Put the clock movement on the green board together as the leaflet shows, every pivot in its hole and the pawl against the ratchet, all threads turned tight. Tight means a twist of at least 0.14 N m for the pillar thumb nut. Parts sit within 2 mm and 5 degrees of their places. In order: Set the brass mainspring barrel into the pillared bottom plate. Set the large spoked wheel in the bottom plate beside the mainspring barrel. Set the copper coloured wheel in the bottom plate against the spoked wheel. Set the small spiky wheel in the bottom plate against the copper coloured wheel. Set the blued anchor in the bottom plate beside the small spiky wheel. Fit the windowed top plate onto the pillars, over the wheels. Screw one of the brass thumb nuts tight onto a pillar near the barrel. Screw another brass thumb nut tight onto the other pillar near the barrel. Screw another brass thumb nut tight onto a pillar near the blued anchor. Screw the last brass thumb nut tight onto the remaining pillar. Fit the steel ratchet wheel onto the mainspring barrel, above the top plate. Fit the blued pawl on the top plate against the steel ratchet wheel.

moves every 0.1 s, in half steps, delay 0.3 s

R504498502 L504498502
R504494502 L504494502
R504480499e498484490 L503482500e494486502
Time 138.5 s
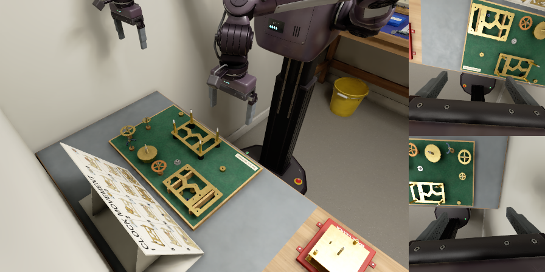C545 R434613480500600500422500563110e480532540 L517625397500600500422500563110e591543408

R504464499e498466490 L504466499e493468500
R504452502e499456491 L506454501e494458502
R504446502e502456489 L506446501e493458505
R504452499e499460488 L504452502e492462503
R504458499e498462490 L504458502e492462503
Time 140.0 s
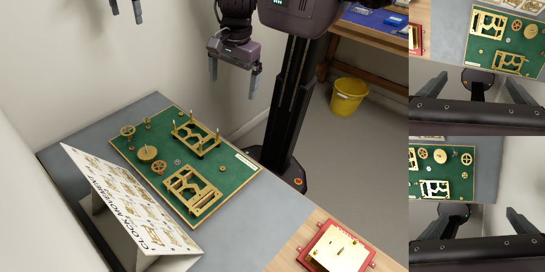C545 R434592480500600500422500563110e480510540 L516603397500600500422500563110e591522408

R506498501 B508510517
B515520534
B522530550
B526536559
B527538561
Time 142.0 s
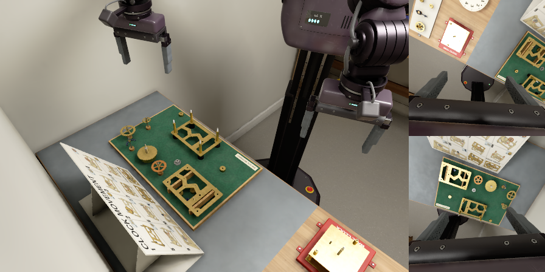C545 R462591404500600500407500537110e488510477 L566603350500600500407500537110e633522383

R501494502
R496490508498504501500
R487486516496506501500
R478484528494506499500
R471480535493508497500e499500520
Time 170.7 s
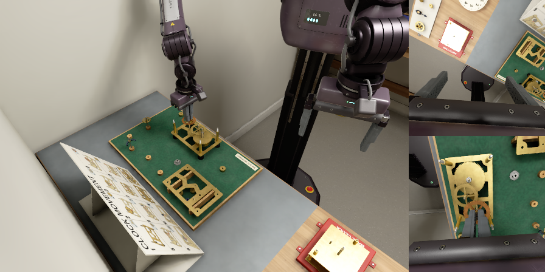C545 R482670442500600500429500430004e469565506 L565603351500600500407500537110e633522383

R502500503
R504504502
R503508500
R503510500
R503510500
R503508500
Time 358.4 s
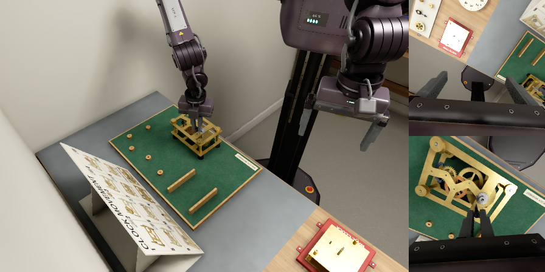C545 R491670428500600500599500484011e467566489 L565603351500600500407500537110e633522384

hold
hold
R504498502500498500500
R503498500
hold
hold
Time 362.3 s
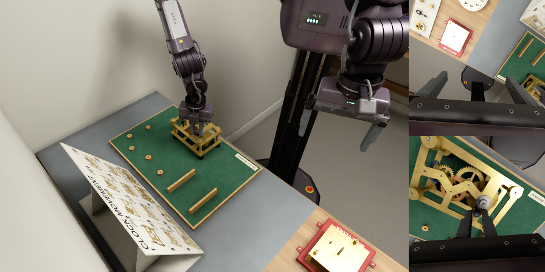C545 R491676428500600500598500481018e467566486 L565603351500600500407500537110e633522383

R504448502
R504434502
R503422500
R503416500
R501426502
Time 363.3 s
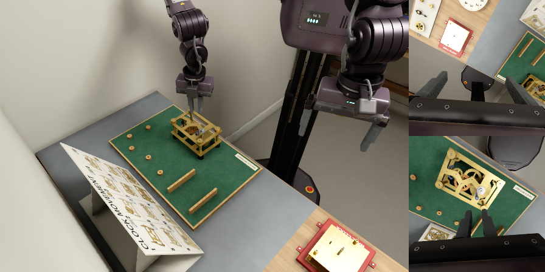C545 R491648428500600499598500481018e467562496 L565603351500600500407500537110e633522383

hold
hold
hold
hold
hold
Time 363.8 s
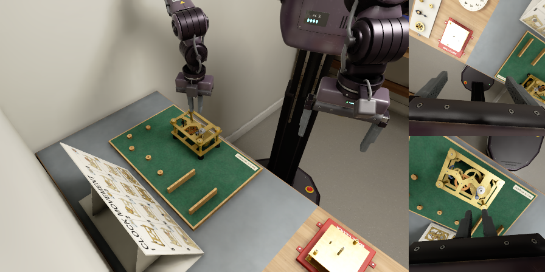C545 R491648428500600500598500481018e467561496 L565603351500600500407500537110e633522383

hold
hold
hold
hold
hold
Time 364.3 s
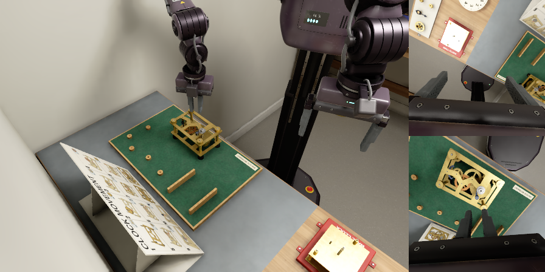C545 R491648428500600500598500481018e467561496 L565603351500600500407500537110e633522383

done
